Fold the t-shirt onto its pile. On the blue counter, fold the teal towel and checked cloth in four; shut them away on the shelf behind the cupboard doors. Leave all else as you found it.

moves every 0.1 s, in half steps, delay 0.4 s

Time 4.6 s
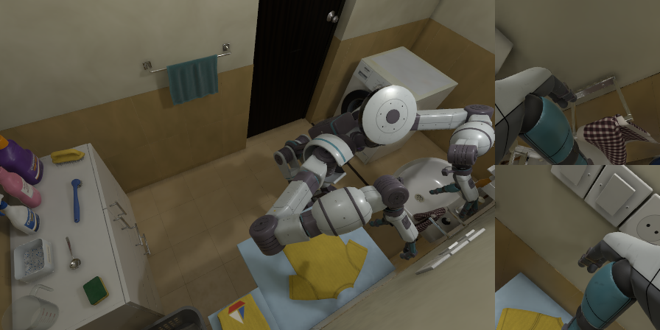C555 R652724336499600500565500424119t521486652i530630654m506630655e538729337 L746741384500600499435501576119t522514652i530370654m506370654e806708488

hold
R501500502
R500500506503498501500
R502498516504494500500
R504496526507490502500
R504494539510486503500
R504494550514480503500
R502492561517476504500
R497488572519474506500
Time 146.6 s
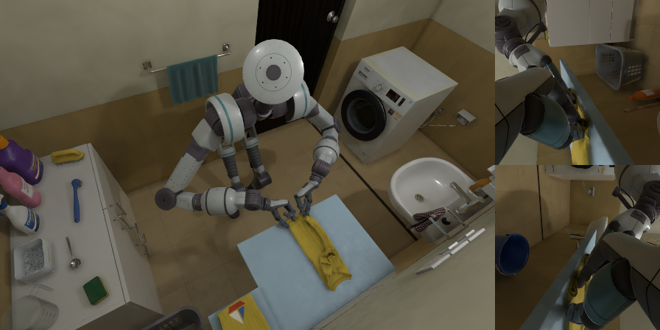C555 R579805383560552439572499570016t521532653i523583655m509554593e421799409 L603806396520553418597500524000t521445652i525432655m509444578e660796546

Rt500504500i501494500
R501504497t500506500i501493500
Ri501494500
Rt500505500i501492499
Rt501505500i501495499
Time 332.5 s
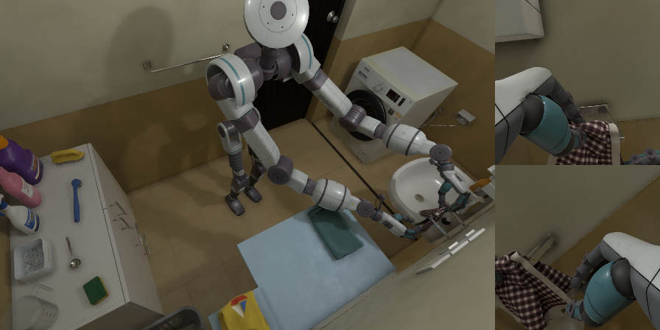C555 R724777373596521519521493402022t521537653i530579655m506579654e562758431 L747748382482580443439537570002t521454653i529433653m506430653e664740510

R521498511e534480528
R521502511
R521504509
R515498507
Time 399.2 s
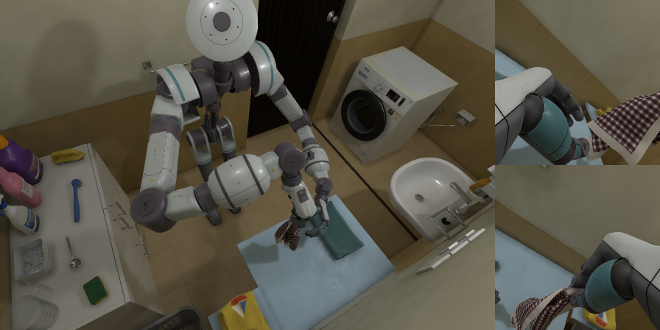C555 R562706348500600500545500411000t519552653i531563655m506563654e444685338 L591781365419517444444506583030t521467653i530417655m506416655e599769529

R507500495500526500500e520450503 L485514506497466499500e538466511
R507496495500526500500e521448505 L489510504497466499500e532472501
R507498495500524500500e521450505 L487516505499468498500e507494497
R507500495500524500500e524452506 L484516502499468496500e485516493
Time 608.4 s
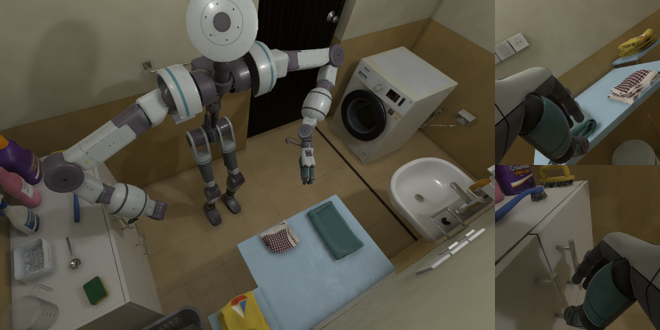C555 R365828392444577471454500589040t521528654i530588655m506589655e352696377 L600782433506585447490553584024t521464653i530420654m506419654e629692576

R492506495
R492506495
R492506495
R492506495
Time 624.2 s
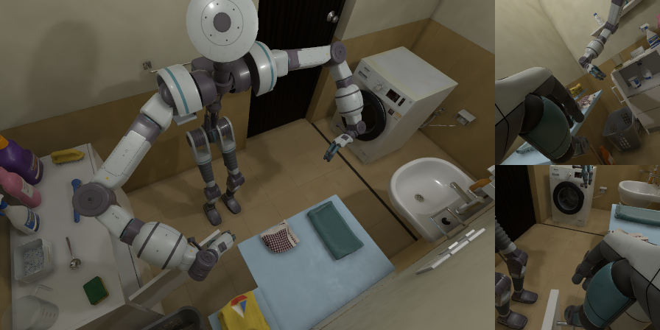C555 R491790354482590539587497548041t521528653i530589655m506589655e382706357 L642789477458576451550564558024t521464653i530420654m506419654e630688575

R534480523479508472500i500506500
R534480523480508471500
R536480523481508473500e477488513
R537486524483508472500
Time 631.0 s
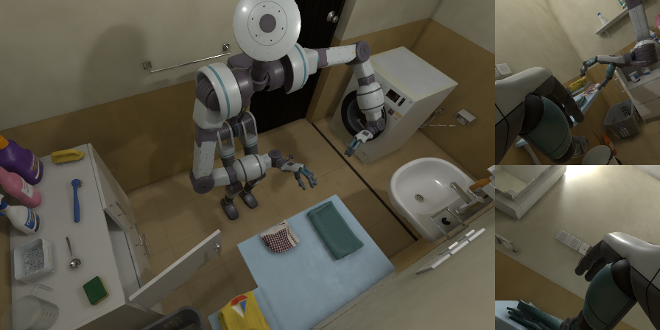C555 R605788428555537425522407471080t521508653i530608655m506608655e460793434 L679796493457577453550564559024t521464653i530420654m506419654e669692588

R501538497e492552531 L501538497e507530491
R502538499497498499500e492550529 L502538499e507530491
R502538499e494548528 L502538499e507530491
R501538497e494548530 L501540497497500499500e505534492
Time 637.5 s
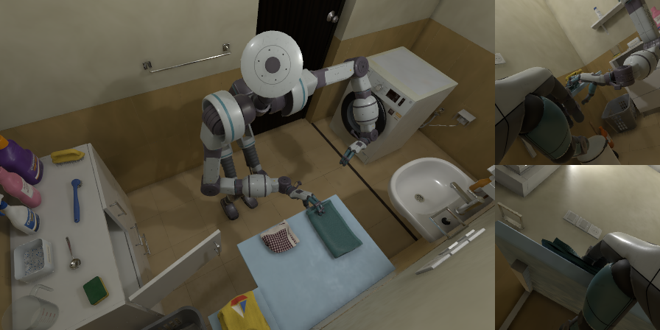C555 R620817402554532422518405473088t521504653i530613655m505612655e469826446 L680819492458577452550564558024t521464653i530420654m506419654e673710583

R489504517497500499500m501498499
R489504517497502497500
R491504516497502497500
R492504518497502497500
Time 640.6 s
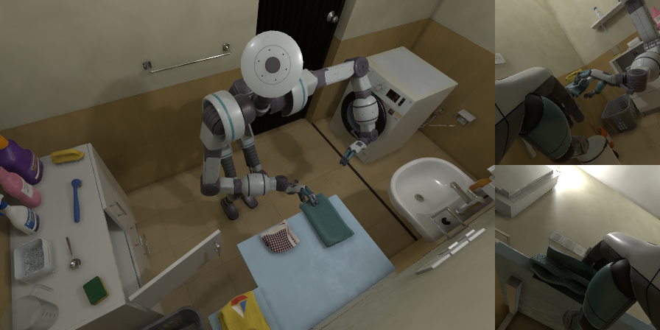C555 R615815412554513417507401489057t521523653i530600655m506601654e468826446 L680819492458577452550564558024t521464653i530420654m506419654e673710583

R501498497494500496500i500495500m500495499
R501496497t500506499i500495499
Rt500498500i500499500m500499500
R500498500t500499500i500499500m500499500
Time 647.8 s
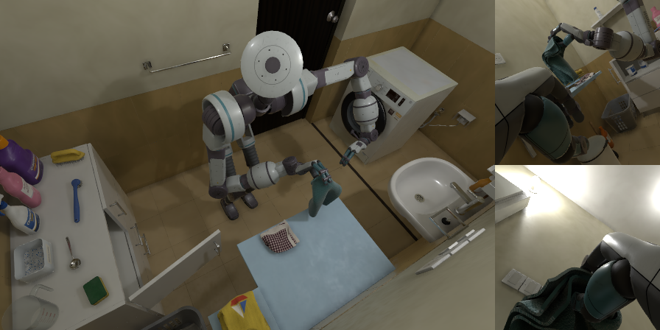C555 R612745408548492412496400507003t523549651i529574655m506572654e481826443 L680819492458577452550564558024t521464653i530420654m506419654e673710583

hold
hold
hold
hold
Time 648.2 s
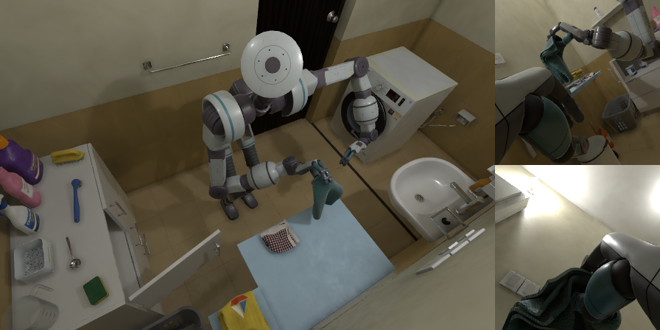C555 R612744407548492413496400507003t523549651i529574655m506572654e482826442 L680819492458577452550564558024t521464653i530420654m506419654e673710583

hold
hold
hold
hold
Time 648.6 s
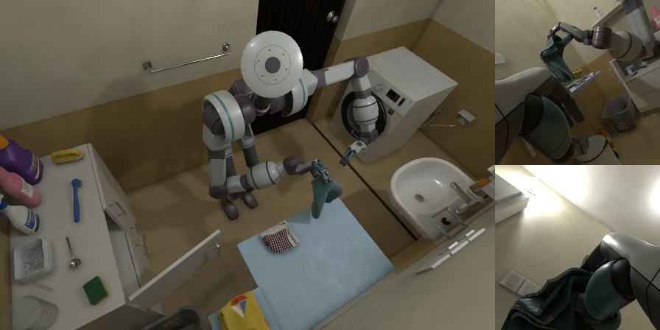C555 R612744407548492413496400507003t523549651i529574655m506572654e482826442 L680819492458577452550564558024t521464653i530420654m506419654e673710583

hold
hold
hold
hold
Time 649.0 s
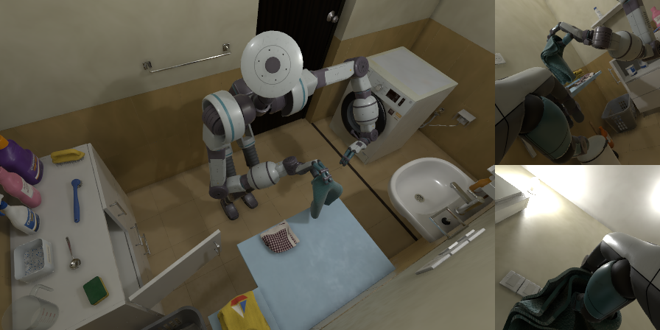C555 R612744407548492413496400507003t523549651i529574655m506572654e482826442 L680819492458577452550564558024t521464653i530420654m506419654e673710583

hold
hold
hold
hold
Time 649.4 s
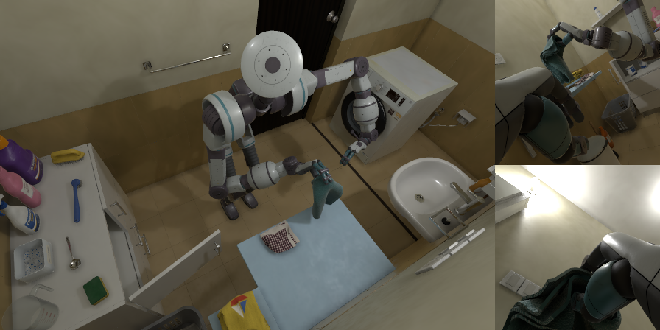C555 R612744407548492413496400507003t523549651i529574655m506572654e482826442 L680819492458577452550564558024t521464653i530420654m506419654e673710583

hold
hold
hold
hold
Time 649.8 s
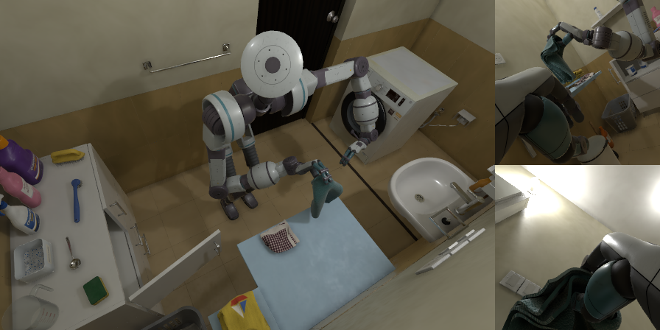C555 R612744407548492413496400507003t523549651i529574655m506572654e482826442 L680819492458577452550564558024t521464653i530420654m506419654e673710583

hold
hold
hold
hold
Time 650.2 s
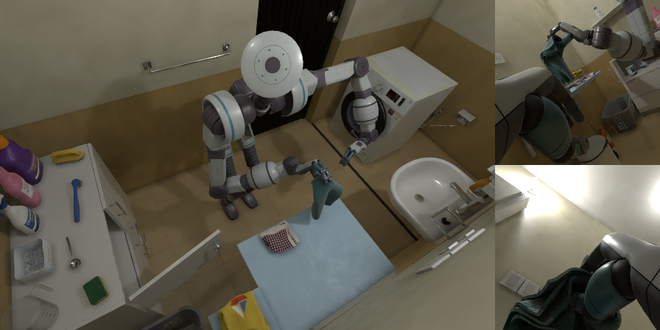C555 R612744407548492413496400507003t523549651i529574655m506572654e482826442 L680819492458577452550564558024t521464653i530420654m506419654e673710583

hold
hold
hold
hold
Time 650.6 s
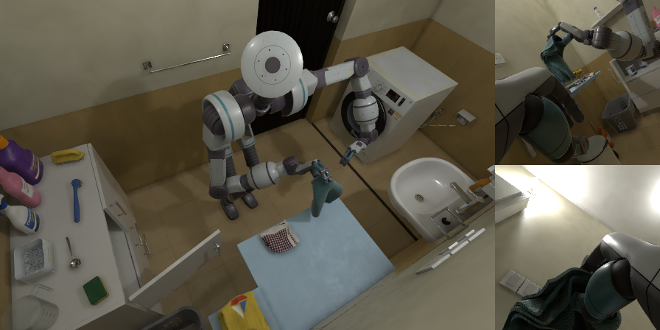C555 R612744407548492413496400507003t523549651i529574655m506572654e482826442 L680819492458577452550564558024t521464653i530420654m506419654e673710583

hold
hold
hold
hold
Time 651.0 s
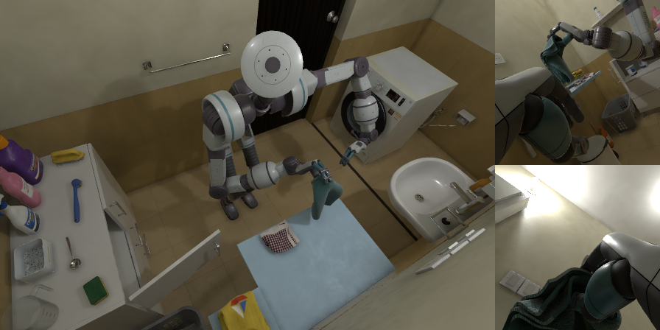C555 R612744407548492413496400507003t523549651i529574655m506572654e482826442 L680819492458577452550564558024t521464653i530420654m506419654e673710583

hold
hold
hold
hold
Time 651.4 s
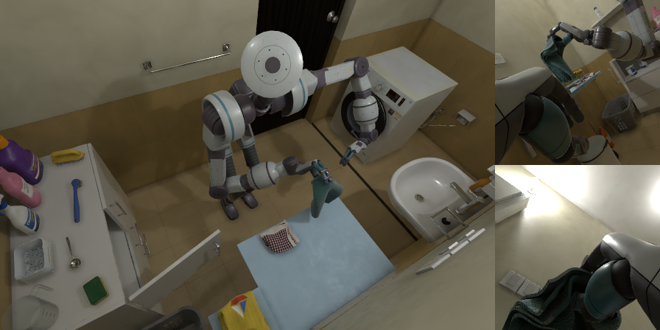C555 R612744407548492413496400507003t523549651i529574655m506572654e482826442 L680819492458577452550564558024t521464653i530420654m506419654e673710583

hold
hold
hold
hold
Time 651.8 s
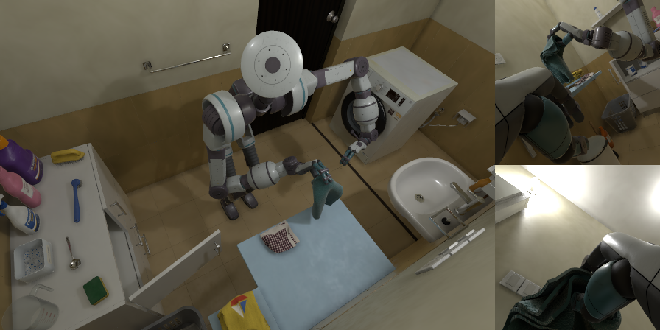C555 R612744407548492413496400507003t523549651i529574655m506572654e482826442 L680819492458577452550564558024t521464653i530420654m506419654e673710583

hold
hold
hold
hold
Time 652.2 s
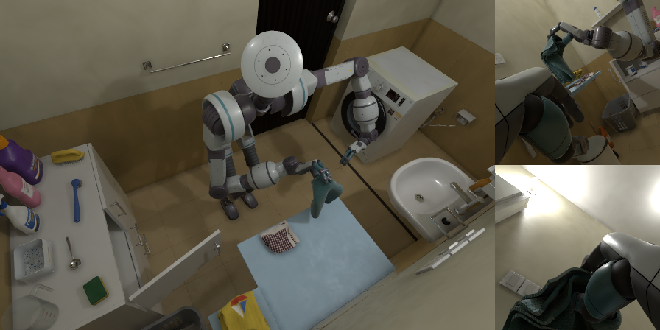C555 R612744407548492413496400507003t523549651i529574655m506572654e482826442 L680819492458577452550564558024t521464653i530420654m506419654e673710583

hold
hold
hold
hold
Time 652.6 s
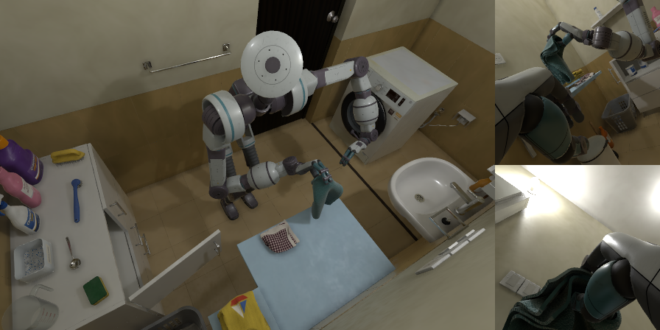C555 R612744407548492413496400507003t523549651i529574655m506572654e482826442 L680819492458577452550564558024t521464653i530420654m506419654e673710583

hold
hold
hold
hold
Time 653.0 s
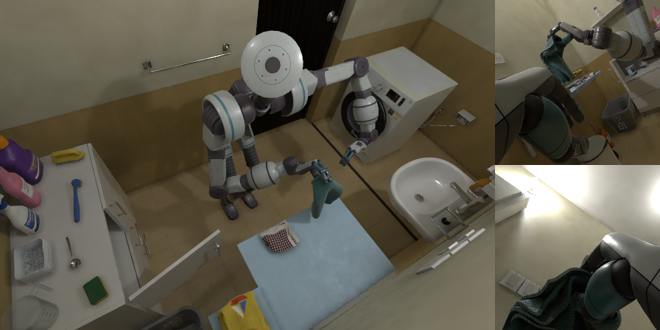C555 R612744407548492413496400507003t523549651i529574655m506572654e482826442 L680819492458577452550564558024t521464653i530420654m506419654e673710583

hold
hold
hold
hold
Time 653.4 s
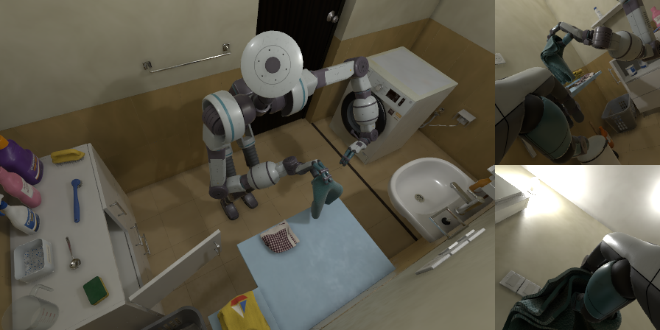C555 R612744407548492413496400507003t523549651i529574655m506572654e482826442 L680819492458577452550564558024t521464653i530420654m506419654e673710583

hold
hold
R487496488497502499500
R471490475
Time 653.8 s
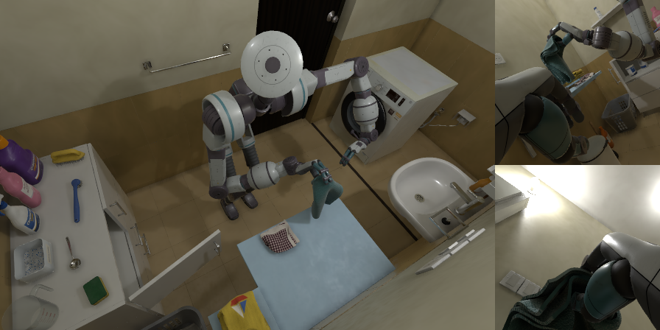C555 R612744407548492413496400507003t523549651i529574655m506572654e482826442 L680819492458577452550564558024t521464653i530420654m506419654e673710583

R453486460495504498500
R440482450495506498500
R431480441495508498500
R427476438495508498500
R425476437495510498500
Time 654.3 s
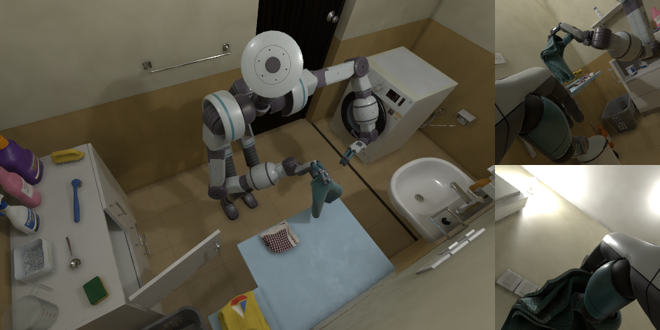C555 R609743405547491412496400508003t523549651i529574655m506572654e480826441 L680819492458577452550564558024t521464653i530420654m506419654e673710583

R425478437494510496500
R425480437494510496500
R423480437495510498500
R420482441497512497500e432474472
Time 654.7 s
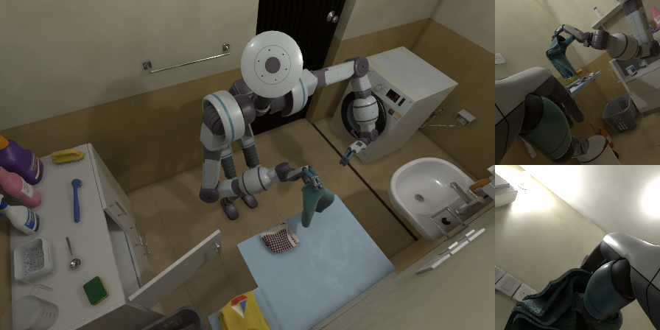C555 R596739393543487411495401512003t523549651i529574655m506572654e468824434 L680819492458577452550564558024t521464653i530420654m506419654e673710583

R417488444497512497500e429472478
R416492446497514497500e428470485
R414496449497516499500e427470493
R411498452497516499500e428468497
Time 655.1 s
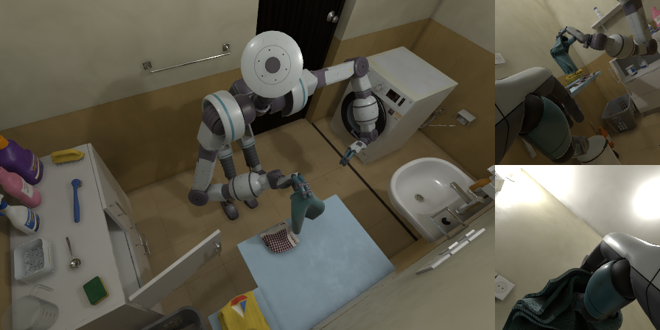C555 R580735380537483409494401516003t523550651i529574655m506572655e455819427 L680819492458577452550564558024t521464653i530420654m506419654e673710583

R411502452497516499500e427468500
R411502450499516498500e430464501
R411500450499518498500e432462502
R413500452499518498500
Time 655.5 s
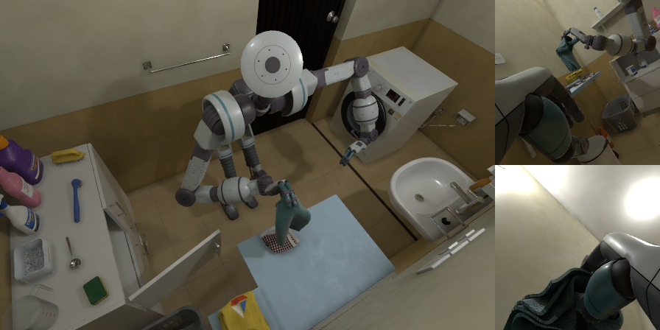C555 R562733369529481406495402518003t523550651i529574655m506572655e439812423 L680819492458577452550564558024t521464653i530420654m506419654e673710583

R413500452498518501500
R410502455498518501500
R409502457499518498500
R407504463499520498500e442458518
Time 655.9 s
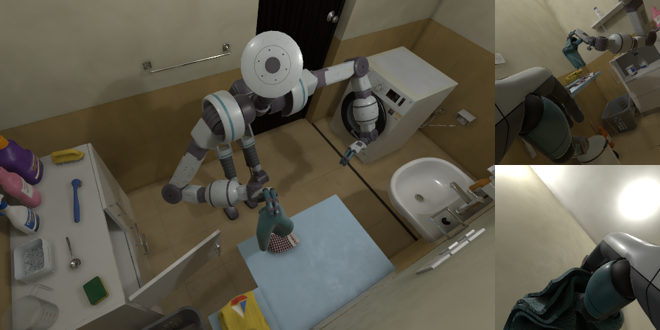C555 R543733358520480404496402520003t523550651i529574655m506572655e423804422 L680819492458577452550564558024t521464653i530420654m506419654e673710583

R404504468499520498500e443456519
R403508475500522500500e447460529
R403510481502524499500e452466537
R403508486502526499500e458470542
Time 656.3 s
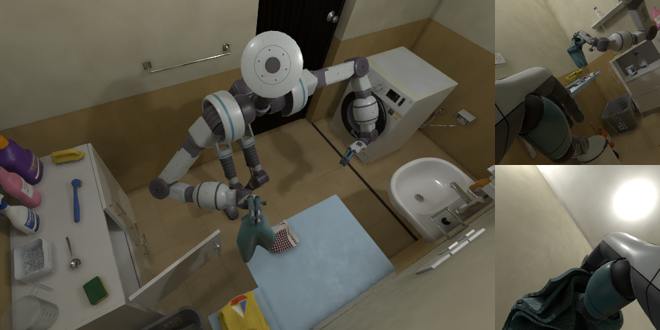C555 R525733349509479403498402521003t523550651i529574655m506572655e410795423 L680819492458577452550564558024t521464653i530420654m506419654e673710583

R401508488501526497500e461472545
R401510486499526498500e464476546
R401510486500526500500e469478548
R401512486502526499500e472482551
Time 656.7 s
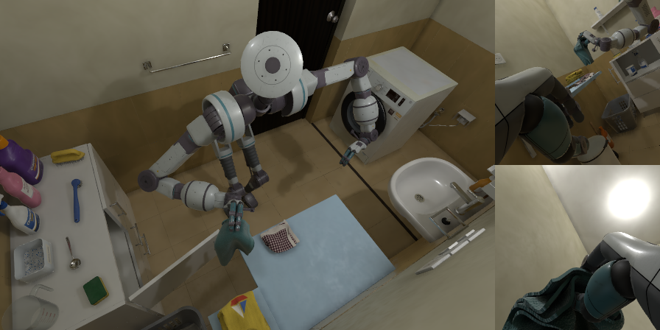C555 R504734343496479402501402521003t523550651i529574655m506572655e397785428 L680819492458577452550564558024t521464653i530420654m506419654e673710583

R400510489501526497500e477486552
R400512491501526497500e481490552
R401514493502526499500e484492553
R401518499502526499500e490496557
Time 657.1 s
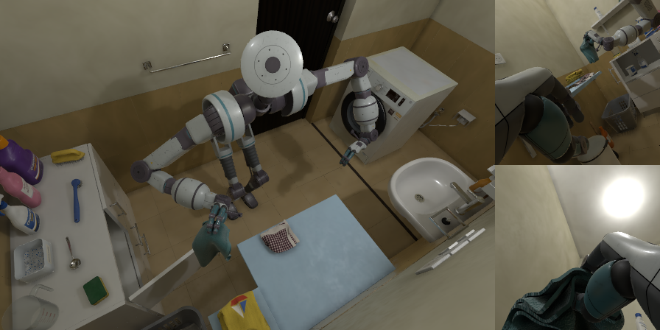C555 R484735340480479404504402521003t523549651i529574655m506572655e389778437 L680819492458577452550564558024t521464653i530420654m506419654e673710583

R401522510501528497500e494500562
R406528523501528497500e500504566
R410534532501530497500e503508570
R412538538502530499500
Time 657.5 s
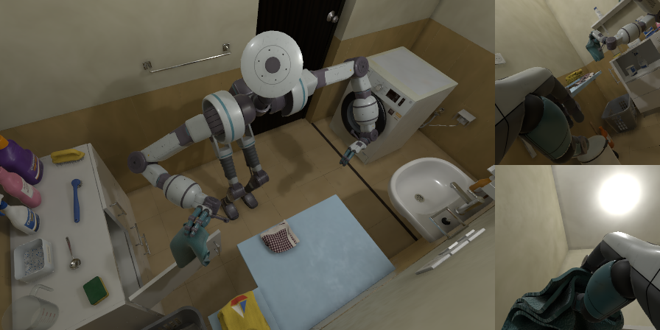C555 R463737338465480409507402519003t523549651i529574655m506572655e384774447 L680819492458577452550564558024t521464653i530420654m506419654e673710583

R415538541503528497500
R418538544503528497500e509508569
R419538546501528497500m500492496e511506564
R420540543502528499500e512506560
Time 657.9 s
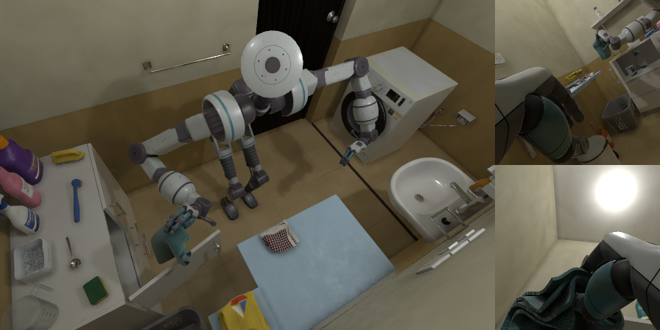C555 R443742342449481416509402516003t523549651i529574655m506572655e382774460 L680819492458577452550564558024t521464653i530420654m506419654e673710583

R422544542503528497500e516510558
R429554540503526497500e520514552
R438564539503522497500t502521492e525518544
R450576536503520497500e525522538
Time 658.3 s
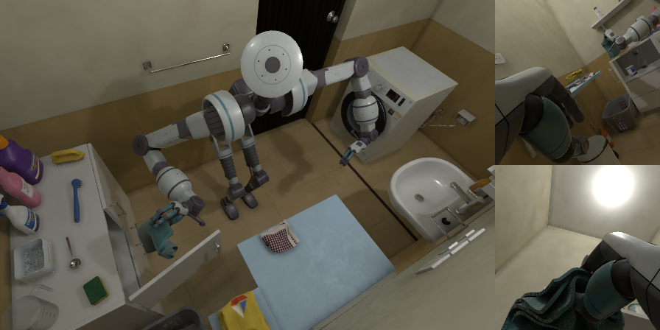C555 R425749351434484427510401513003t523549651i529574655m506572655e384774475 L680819492458577452550564558024t521464653i530420654m506419654e673710583

R460584535502516495500e527526531
R466590530502514495500m501492496e549546539
R472592528502514495500e565558546
R475594529502512495500e561552537
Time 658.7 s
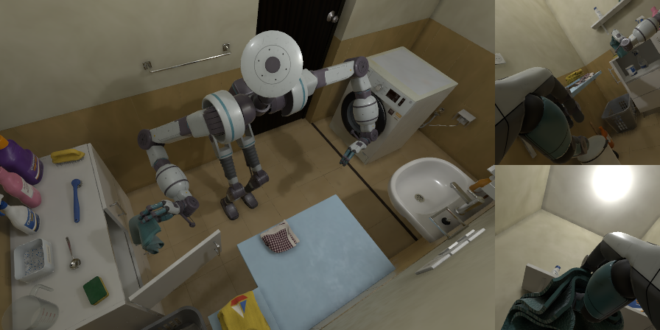C555 R409760360422486439510401509003t523549651i529574655m506571654e387776486 L680819492458577452550564558024t521464653i530420654m506419654e673710583

R476592528502510495500e543536522
R473594525503512497500e539532517
R472594523503512497500e563548525
R474596521504510494500e567548524
